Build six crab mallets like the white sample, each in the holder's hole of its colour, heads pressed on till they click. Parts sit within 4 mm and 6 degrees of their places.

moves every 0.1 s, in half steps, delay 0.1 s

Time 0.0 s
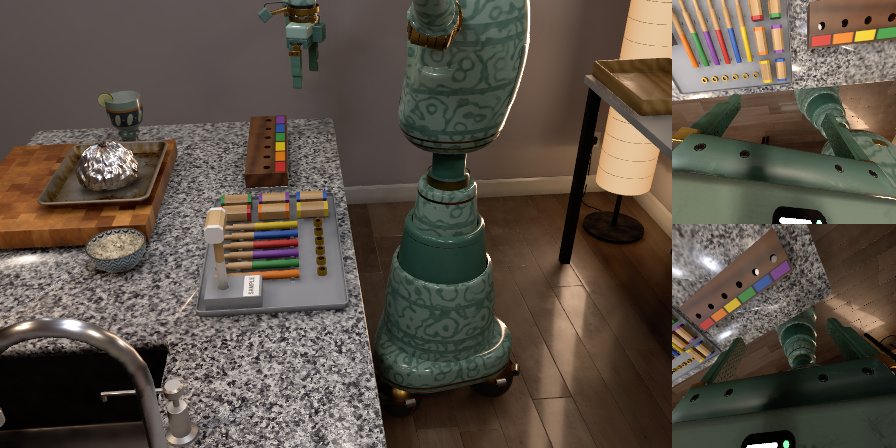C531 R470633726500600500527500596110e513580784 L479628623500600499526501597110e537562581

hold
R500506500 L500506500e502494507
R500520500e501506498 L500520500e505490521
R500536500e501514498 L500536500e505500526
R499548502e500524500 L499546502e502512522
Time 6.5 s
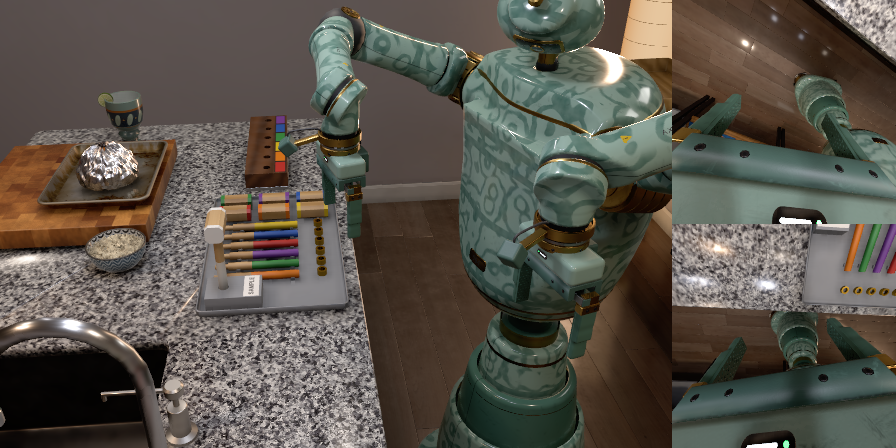C531 R497649503500600500467500594110e499590575 L563644423500600499467501594110e631568430

R511500494496504494500
R520500486493506491500e498504499
R531500480491512486500e499502502
R542498474487516478500e497506501
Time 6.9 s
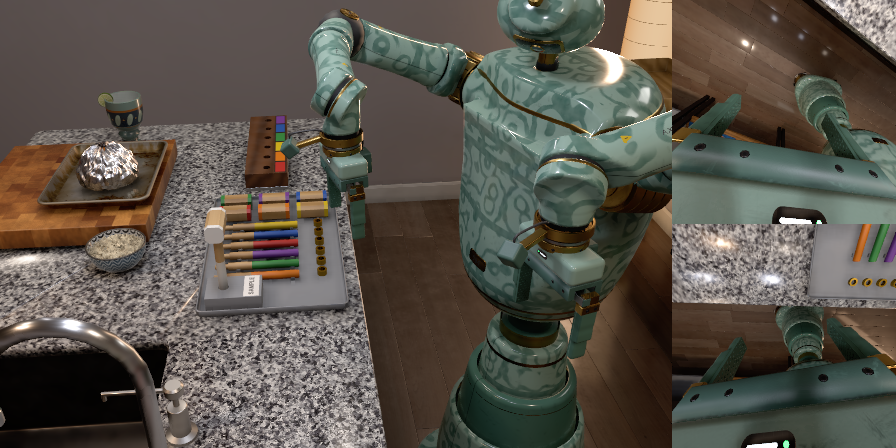C531 R500649501505600496471505596110e498590575 L563644423500600499467501594110e631567430

R553496467484520470500e495510502
R560490461481526465500e493514502
R569480454482530459500e493516502
R575470450483536450500e493516502
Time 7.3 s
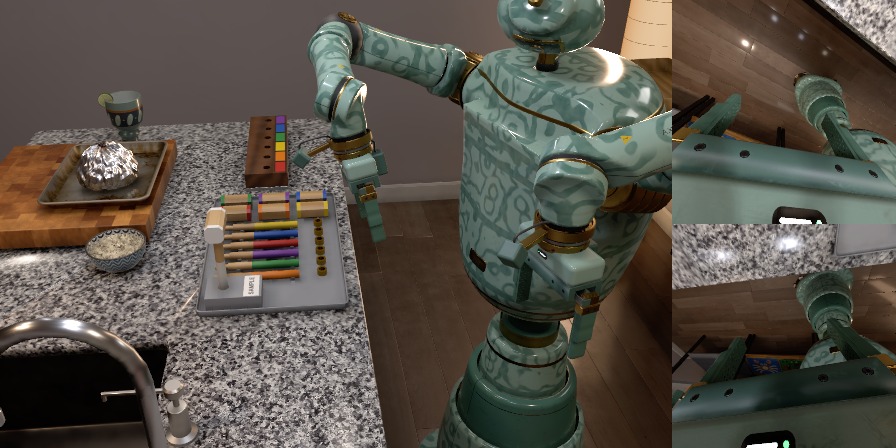C531 R510648494523596484487519597110e498592575 L563644423500600499467501594110e631568430

R577458444484542442500e492518503
R576442442487546435500e490524503
R571426439490550425500e490526505
R561414438496554417500e490526503
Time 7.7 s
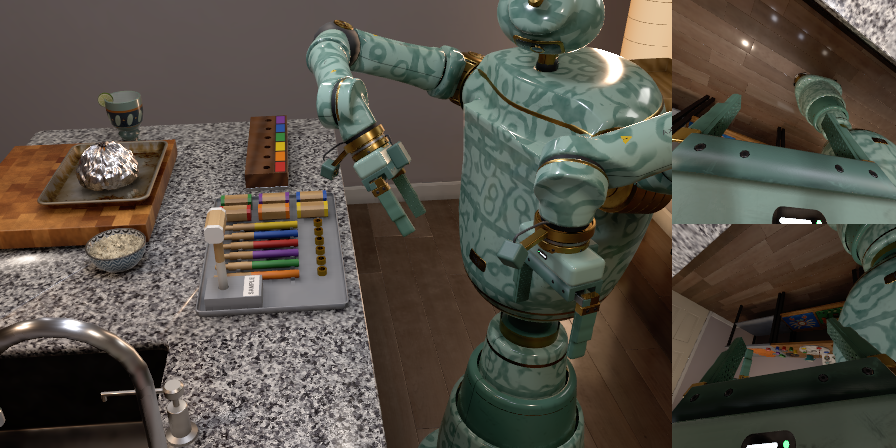C531 R528638481554574460532526591110e496596575 L563644423500600499467501594110e631568430

R545400438501558408500e489530506
R528392440507558400500e489532506
R505388444513556394500e490534505
R480392447520552388500e490534505
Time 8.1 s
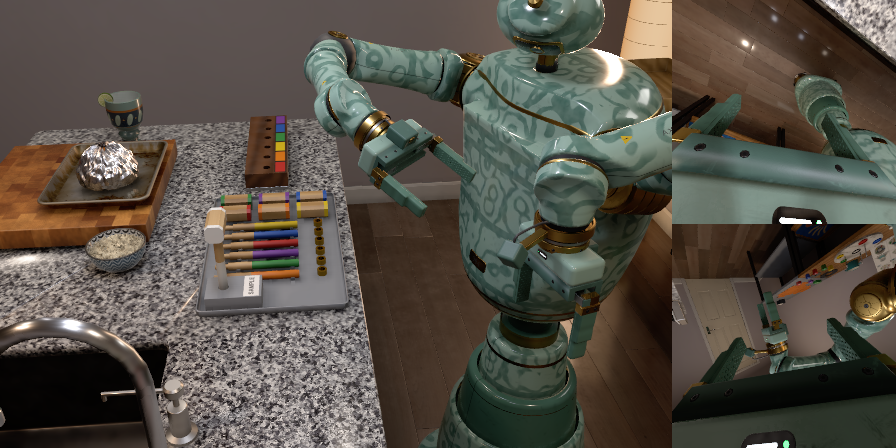C531 R536619469568537437570493571110e494601575 L563644423500600499467501594110e632568431

R456402453527550382500e491532507
R435420458531546377500e492532505
R420438463534542374500
R411464470536538373500
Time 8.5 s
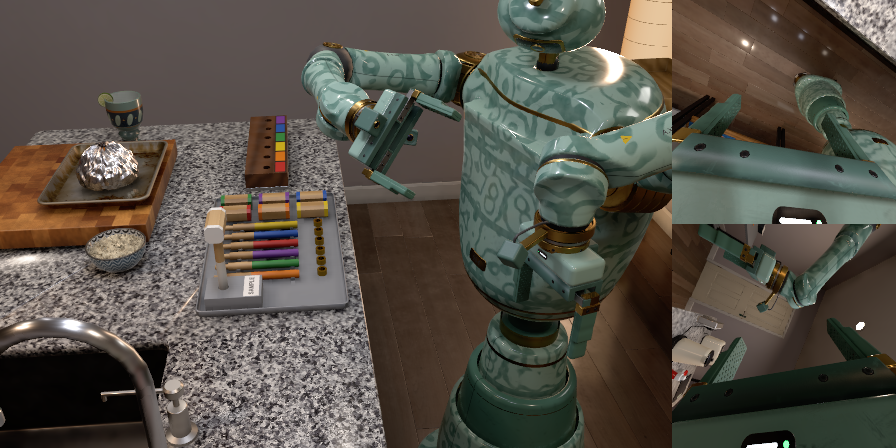C531 R525597457550493414545417533110e493607576 L563644423500600499467501594110e631567430

R408488477537534371500
R412514483539530371500
R423538489540526376500
R437556497539524382500
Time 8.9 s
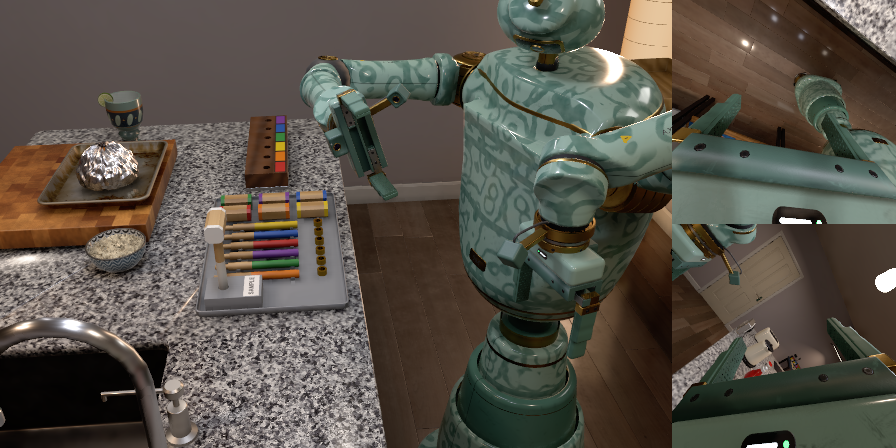C531 R506596453516488402459409505110e492613577 L563644423500600499467501594110e631567430

R451566505540520387500e497530503
R469572509539518395500e498526506
R485574516540516402500e499522504
R499572519539514410500e499520502
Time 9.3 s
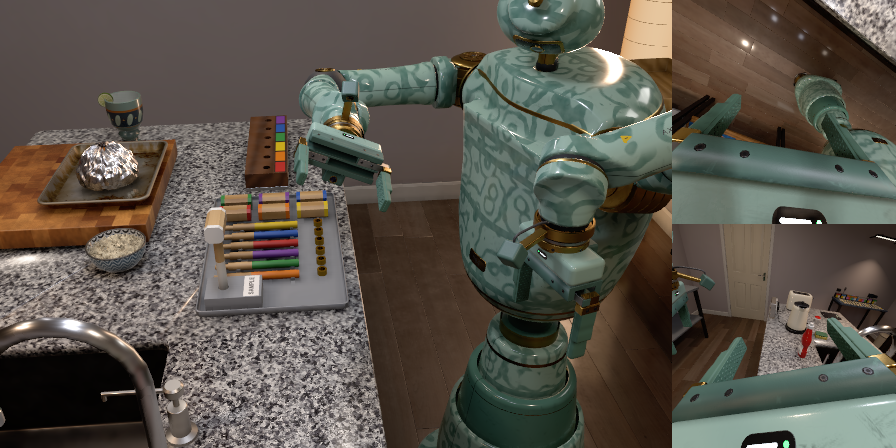C531 R497611454500511401405470497110e491620578 L563643423500600499467501594110e631568430

R511570521536512419500e499518502
R518562524534510429500e500518506
R524552526531508437500e500514506
R527542525527506446500e500510500
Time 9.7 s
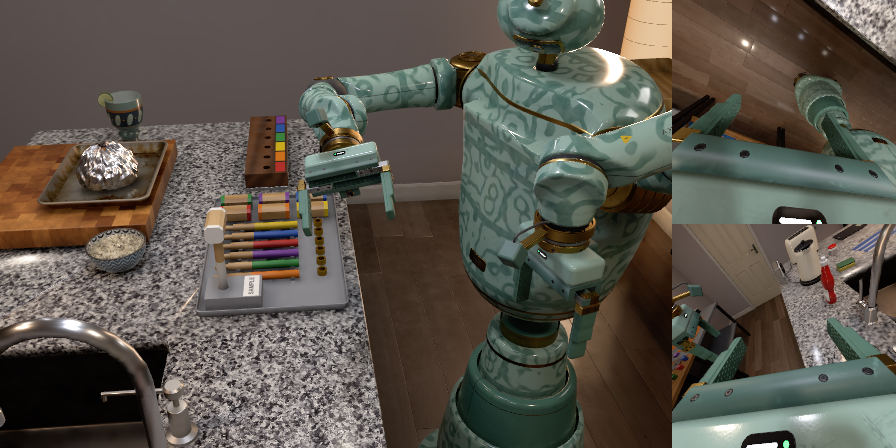C531 R499624458504533406403523503110e491625579 L563644423500600499467501594110e631568430

R526534523526504456500e500510500
R522526519520502465500e500508500
R518518515514502475500e500506500
R513510511510502485500e501502498
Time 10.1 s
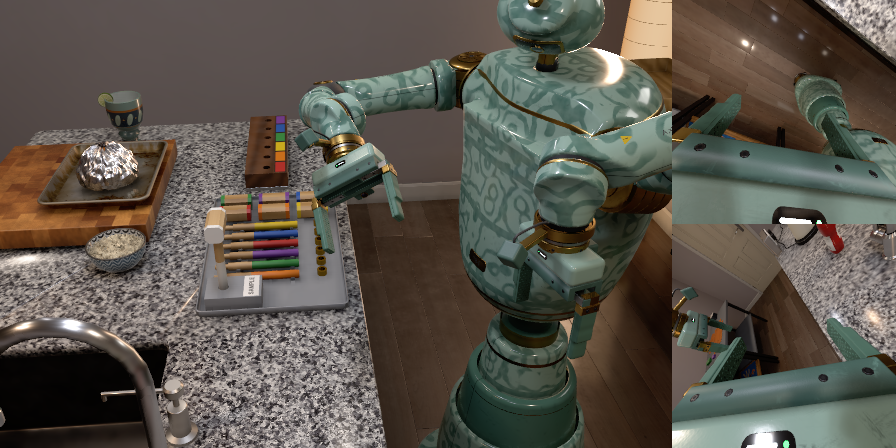C531 R505633463516547413418555515110e491627580 L563644423500600499467501594110e631568430

R506504507505500491500
R504502501
hold
hold
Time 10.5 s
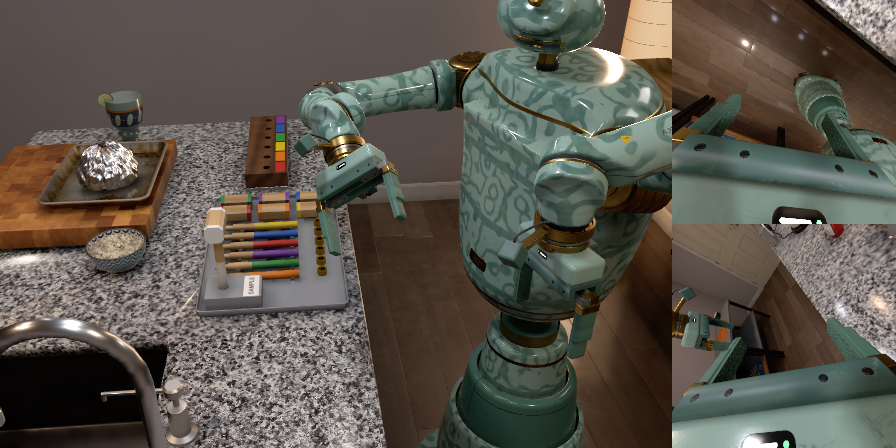C531 R506634464518549415421559517110e491628580 L563644423500600499467501594110e631567430

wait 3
R502498501
hold
hold
R481510521508504497460
R462522543518510492460
R448532563524514488460
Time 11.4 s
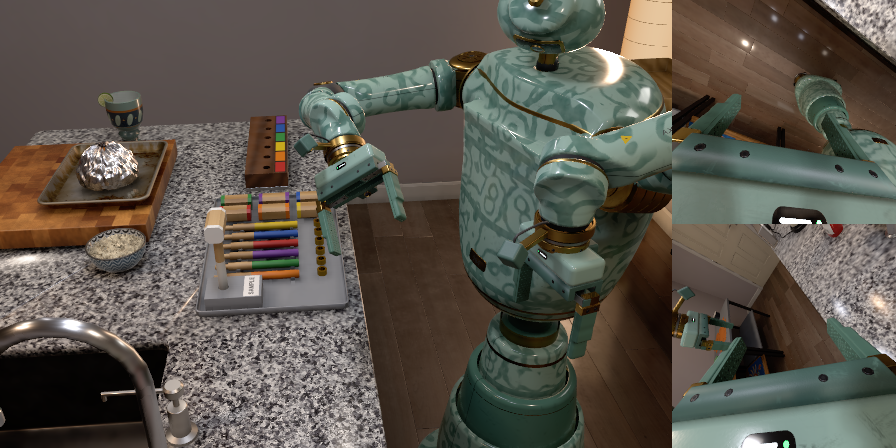C531 R505635465518550415422560519110e490627581 L563644423500600499467501594110e631568430

R442538572527516487460
R441544576528516487460
R443544576531516486500
R446542580531516486500
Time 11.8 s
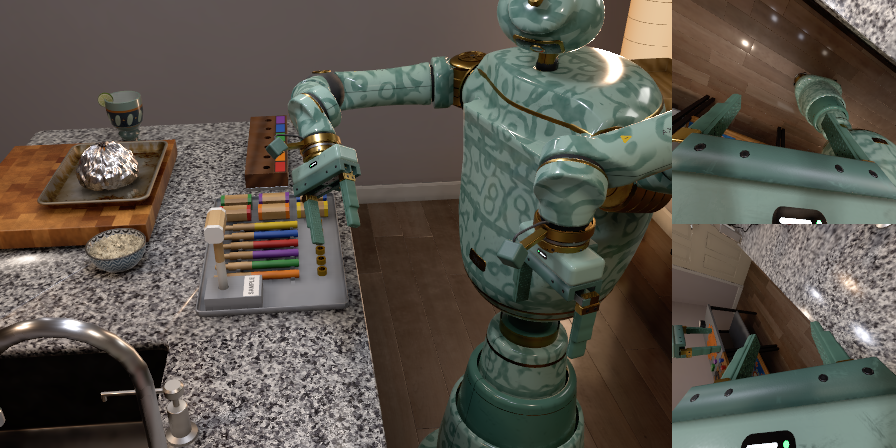C531 R493643480514564424431561539070e489625592 L563644423500600499467501594110e631568430

R447544580531516486500
R449544581528516487500
R451544582528516487500
R452546584531516486500
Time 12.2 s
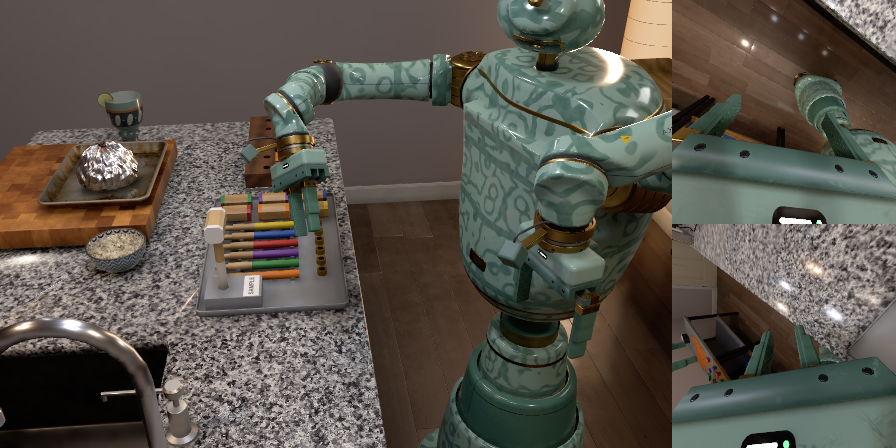C531 R483651495513576437442558557030e489622601 L563644423500600499467501594110e631568430

R455544583531516486500
R459544585530516488500
R460546585530516488500
R462548586529516486500
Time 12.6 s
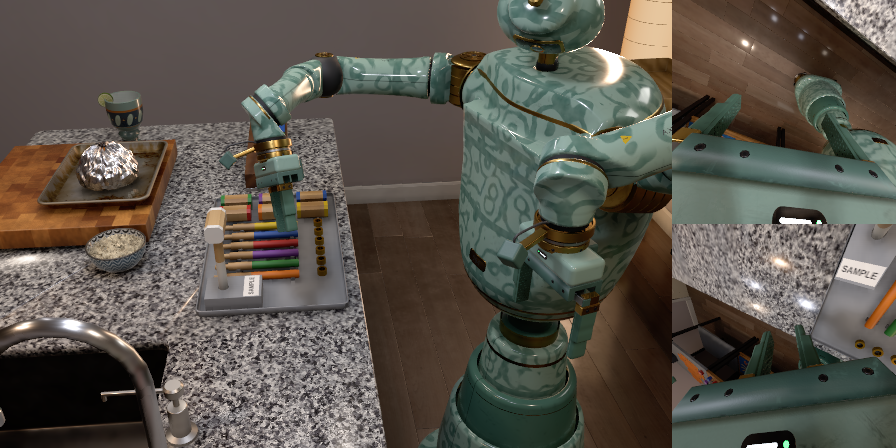C531 R471662516515588455457547577030e490621607 L563644423500600499467501594110e631568430

R464548587529516486500
R466548588530516488500
R469548587530516488500
R473550586531518486500
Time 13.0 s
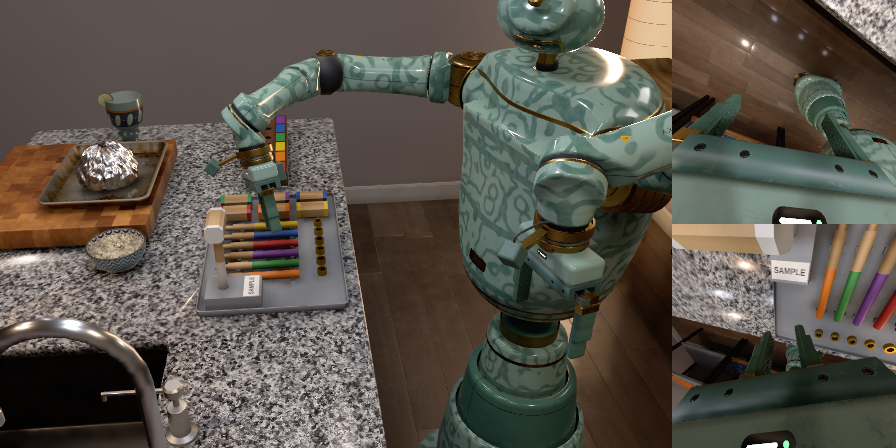C531 R463673535520594473472532590030e490621611 L563644423500600499467501594110e631568430

R476552585529516486500
R478556584528516487500
R484558580530516488500
R491556563526514489500
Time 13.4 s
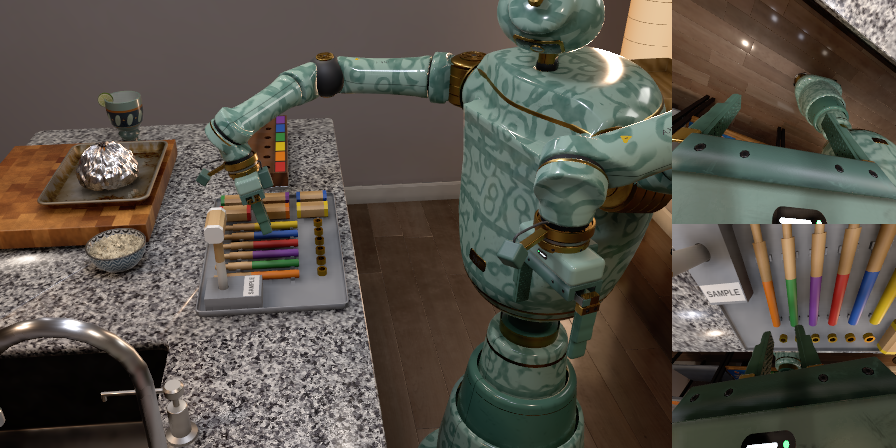C531 R458683551527595488485517597030e491623612 L563644423500600499467501594110e631568430

R495548541520510493500
R498528521512506496500
hold
hold
